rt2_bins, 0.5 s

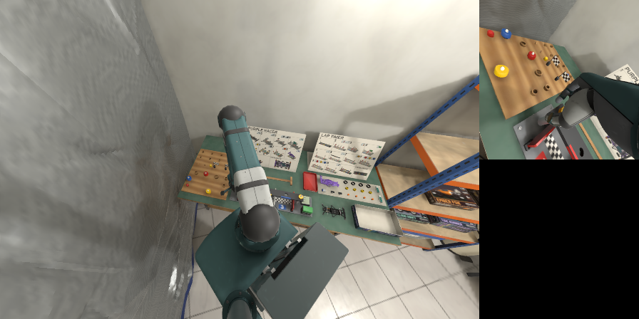R 391 -144 127, 0 0 -100, 90 -44 0, 16, tips 18 25 124, 15 69 125, 6 43 74. Base. Camera -1 127 1053, 45 -39 -81, -65 -76 0

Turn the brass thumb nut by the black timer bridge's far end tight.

0 117 85 128 128 129 98 212 124 126 128 127 126 128 128 128 128 128 128 128
